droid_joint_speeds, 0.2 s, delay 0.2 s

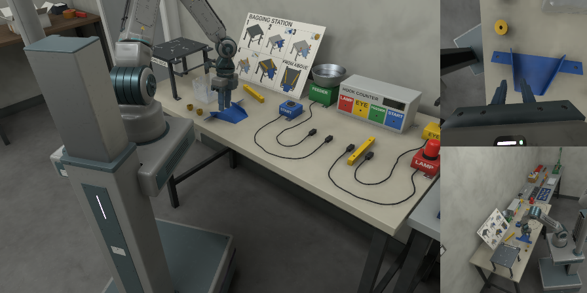R joints -8 37 -41 129 37 37 45, 367 -165 58, -15 5 -99, 94 -29 -15, 28. Torso joints 508. Base. Camera -704 -568 684, 76 31 -58, 33 -94 -7

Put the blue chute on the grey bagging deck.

[0.13, 0.11, 0.16, 0.03, 0.15, -0.16, -0.13, 0.75, 0.000, 0.000, 0.000, 0.00]
